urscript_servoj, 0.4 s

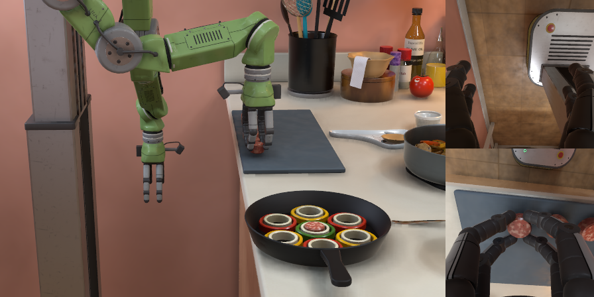R joints -12 -56 83 74 43 -124 -42, 351 -141 955, 1 0 -100, -13 99 0, 9, tips 19 -12 146, 18 12 146, -18 12 146, -18 -12 146. L joints 86 -60 57 50 15 -56 18, 85 284 680, 0 0 -100, 0 -100 0, 126, tips 18 74 147, 18 -74 147, -18 -74 147, -18 74 147. Torso joints 830. Base. Camera 211 -1710 1455, 4 95 -31, 100 -4 0
servoj([-0.2086, -0.9837, 1.4453, 1.2835, 0.7486, -2.1573, -0.7404]) # right
rq_move(238) # right
set_thumb([0.019, -0.012, 0.146]) # right
set_index([0.018, 0.012, 0.146]) # right
set_middle([-0.018, 0.012, 0.146]) # right
set_ring([-0.018, -0.012, 0.146]) # right
servoj([1.5079, -1.0399, 0.9985, 0.8788, 0.2579, -0.9764, 0.3223]) # left
rq_move(0) # left
set_thumb([0.018, 0.074, 0.147]) # left
set_index([0.018, -0.074, 0.147]) # left
set_middle([-0.018, -0.074, 0.147]) # left
set_ring([-0.018, 0.074, 0.147]) # left
set_torso([0.830])
set_base([0.000, 0.000, 0.0000])

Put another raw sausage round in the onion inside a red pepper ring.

servoj([-0.1293, -0.7951, 1.4975, 1.1372, 0.8501, -2.3159, -0.7188]) # right
rq_move(255) # right
set_thumb([0.019, -0.009, 0.145]) # right
set_index([0.018, 0.008, 0.144]) # right
set_middle([-0.018, 0.008, 0.144]) # right
set_ring([-0.018, -0.007, 0.144]) # right
servoj([1.5046, -1.0300, 0.9897, 0.8711, 0.2559, -0.9691, 0.3236]) # left
set_torso([0.832])
set_base([0.000, 0.000, -0.0001])
